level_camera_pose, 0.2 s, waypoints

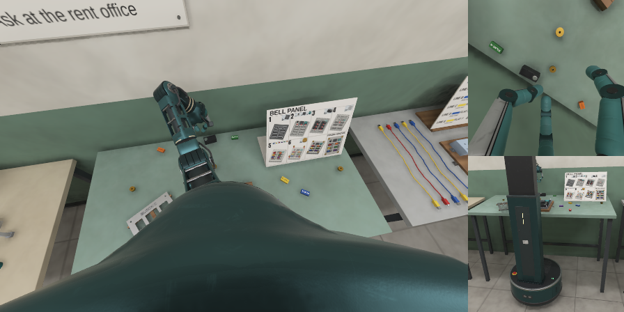R -157 635 469, 0 100 0, -95 0 -31, 56, tips 0 -15 152, 70 40 153, -12 7 152. Base. Head -7 62. Camera 1664, 0 88 47, 100 0 0
R461659367500600500405500469056t500500500i500500500m500500500 B500500500 E500500

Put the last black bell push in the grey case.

R461662367500600500405500469056i500500499m501500500
